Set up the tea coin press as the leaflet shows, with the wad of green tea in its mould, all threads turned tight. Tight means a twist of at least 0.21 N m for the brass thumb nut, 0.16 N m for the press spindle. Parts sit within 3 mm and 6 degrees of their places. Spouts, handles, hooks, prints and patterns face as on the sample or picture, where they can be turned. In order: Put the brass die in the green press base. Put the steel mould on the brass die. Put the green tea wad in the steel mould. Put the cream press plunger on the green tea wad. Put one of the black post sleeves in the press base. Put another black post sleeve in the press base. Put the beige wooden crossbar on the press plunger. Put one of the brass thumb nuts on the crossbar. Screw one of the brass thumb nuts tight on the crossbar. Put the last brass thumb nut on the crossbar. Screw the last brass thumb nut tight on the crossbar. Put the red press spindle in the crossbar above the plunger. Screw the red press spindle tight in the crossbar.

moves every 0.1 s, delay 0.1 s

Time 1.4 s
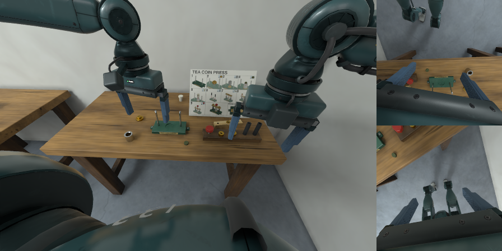C542 R539563299500600500595500470110e608518268 L468562322500600500404500529110e400496292 E518543

hold
L500500501
L500500504502501499500
L499499509504501498500
L499499514506502497500e496500495
L498498521509504496500e495499493
L497496527513506495500e493500491
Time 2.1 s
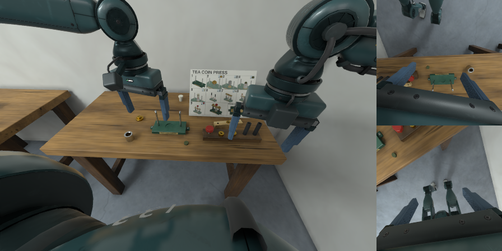C542 R539563299500600500595500470110e608518268 L468561326503600505405501531110e399496291 E518543

L495494533516507494500e490501489
L493492537518508494500e489502488
L491488541521510495500e488503487
L490484544524512496500e486505486
L487479546527514498500e485507485
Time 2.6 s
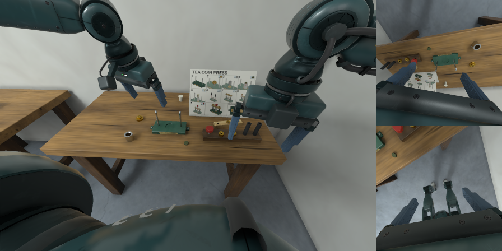C542 R539563299500600500595500470110e608518268 L465558343514593532410499544110e394497285 E518543

L485475546529515500500e485508484
L483471544531517502500e484510483
L482468540534519504500e483512482
L482465535536520508500e482514482
L483464529538521511500e483517484
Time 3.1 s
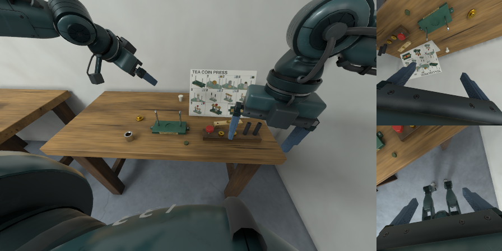C542 R539563299500600500595500470110e608518268 L456545366529566569426469560110e386502277 E518543

L485463523539521515500e483520485
L487464514540521518500e484522486
L489466507541521521500
L492470500542521523500
L496475494543520525500
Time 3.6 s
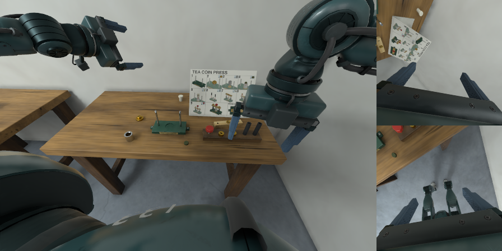C542 R539563299500600500595500470110e608518268 L449526376547521585466415540110e378511269 E518543

L500481489544518527500
L504488485545517529500
L508497482544517530500
L513507480543517531500e496530508
L517516479543517531500e498531512
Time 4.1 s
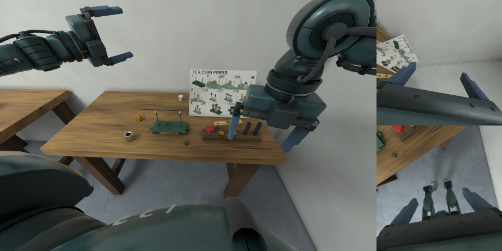C542 R539563299500600500595500470110e608518268 L450518370573490568518407467110e372527267 E518543

L520525478543519532500e500528515
L521534478541520532500e502521517
L521541479540521533500e504517519
L519547480539522533500
L515551482537524533500
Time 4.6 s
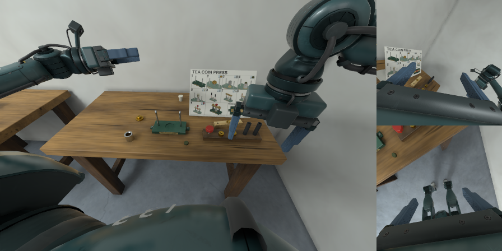C542 R539563299500600500595500470110e608518268 L460532359595502532532474409110e373540275 E518543

L510552485535525532500e509512523
Re500498499 L503552489532526532500e510503522
L496550493529526532500e510498521
Re500499499 L488551496530529535500e512495523
Re500499499 L482546501526528534500e512492522
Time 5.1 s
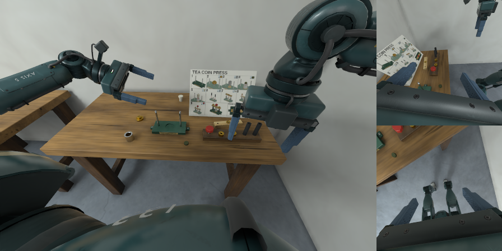C542 R539564299500600500595500470110e608517268 L464558352589545504485537408110e377545285 E518543

L477536504520524530500e512493518
L473528507517523529500e511491515
L470521509514521528500e511489515
L469515510512519527500e509487511
L469509510509516524500e509489511
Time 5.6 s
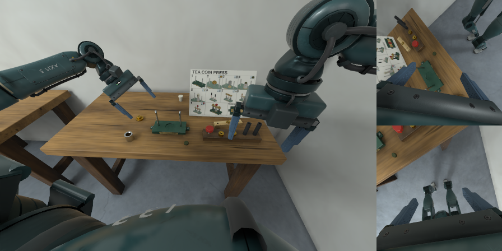C542 R539563299500600500595500470110e607517268 L452576354550586495426539446110e383540295 E518543

L470503510507514522500e507491508
L472500510506512520500e506490506
L476498508504509517500e506491506
L480496507503507514500e505493505
L484496505502506511500e503493502
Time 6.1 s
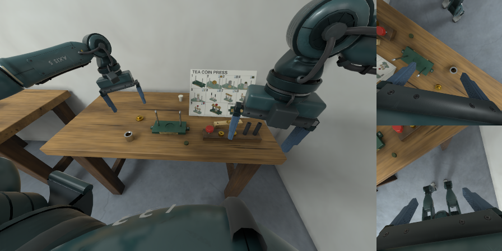C542 R539563299500600500595500470110e607517268 L436578359513599498405512470110e386534299 E518543

L488497504502504508500
L493498502501502505500
L497499501
hold
hold
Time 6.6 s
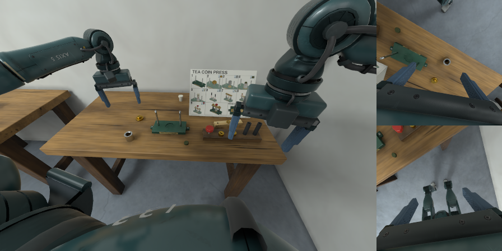C542 R539563299500600500595500470110e607517268 L431576360500600500403500476110e387532300 E518543

L499506505498491499460
L497513511496480498460
L495522519493466497460
L494527525492456495460
L493531530492450493467
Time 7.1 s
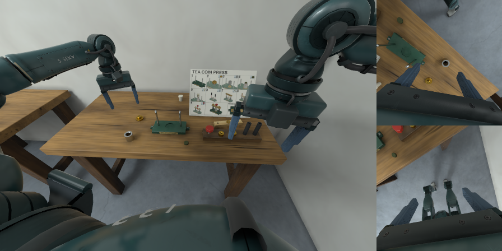C542 R539563299500600500595500470110e607517268 L430581365503600495413500451086e390533303 E518543

L493532531493448491500
L493532532495448490500e510510511
L493532534497447489500
L493531536499447489500
L492531536501447489500
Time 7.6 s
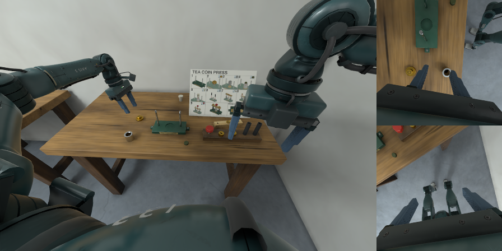C542 R539563299500600500595500470110e607517268 L426597381525597496486500401053e396539309 E518543

L491531538504447489500
L490531538506447490500
L488531538508447491500
L487530537509448492500e502507501
L488527534509452494500
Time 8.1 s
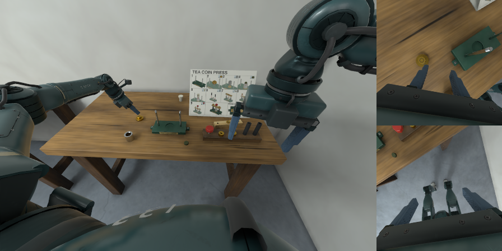C542 R539563299500600500595500470110e608517268 L421614400529590531573500432053e396547310 E518543

L488525531509457496500
L490520523508466498500
L493514516506476499500
L496506509504486500500
L499503504
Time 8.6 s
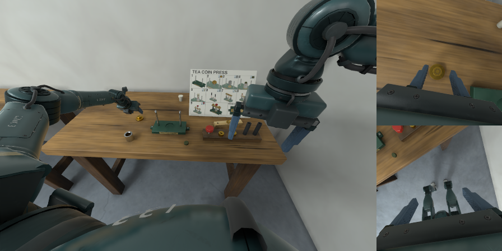C542 R539563299500600500595500470110e607517268 L415626413504583556600500493053e403549315 E518543

hold
hold
L500502499500494500490
L500505499499488500500
L501507499499485500500e509501505
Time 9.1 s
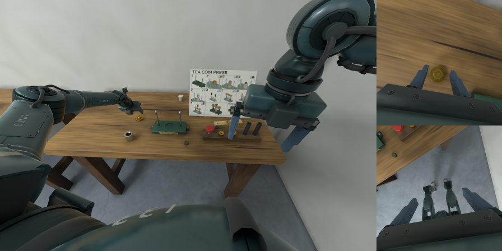C542 R539563299500600500595500470110e608517268 L414627414499582558600500501051e405548316 E518543

L500508499500483500500
L499509499500482500500
L500508500500484500500e511508505
L500511499500490500500
L500513499500496500500
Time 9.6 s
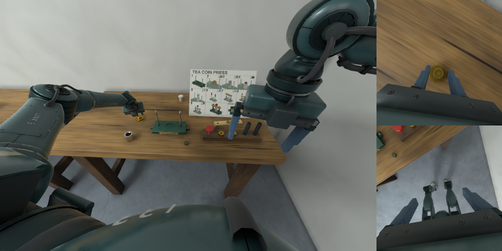C542 R539563299500600500595500470110e607517268 L414630414483582555595500530043e410550319 E518543

L500510500
L501506500
L500503500
hold
hold
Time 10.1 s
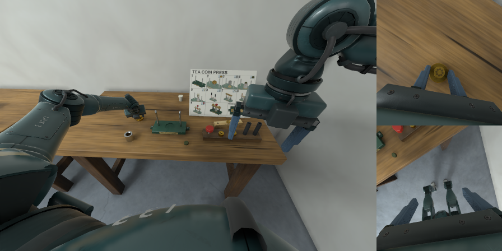C542 R539563299500600500595500470110e607517268 L414635414481582554594500533043e412553320 E518543

hold
L501499500
L501499501500500500460
L501500501500500500460
L501500500500500500460
L500500500500500500467
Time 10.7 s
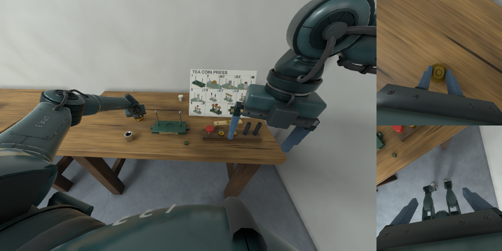C542 R539563299500600500595500470110e607517268 L415635414481582554594500533029e412553320 E518543

hold
hold
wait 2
L500491500
L500482500
L502469501500502500500
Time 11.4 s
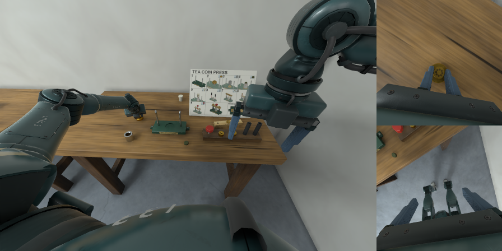C542 R539563299500600500595500470110e608517268 L415633414481582554594500533027e412553319 E518543

L506461502500504500500
L517462506500505500500
L530470509500505500500
L544479511500505500500
L551482509500506500500
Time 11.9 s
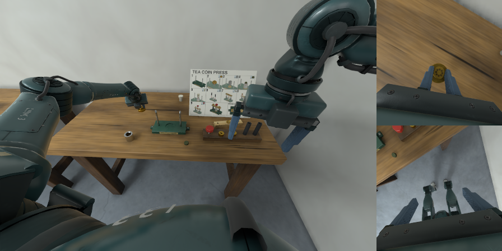C542 R539563299500600500595500470110e608517268 L423616417485582555596500526027e410545319 E518543

L555483502501506500500
L555483493501507500500e514487506
L551483483500506500500e507481501
L548482475500506500500
L541483466500506500500
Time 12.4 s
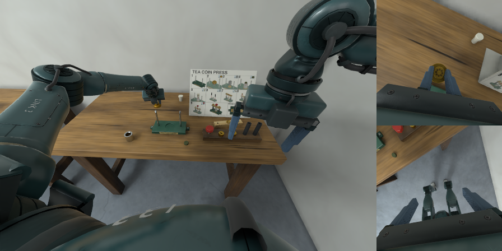C542 R539563299500600500595500470110e607517268 L451608414491582557599500516027e418539323 E518543

L535485459500507499500
L526491458500506499500
L521500461500505500500
L513515471499504500500
L508529482499504500500e500507501
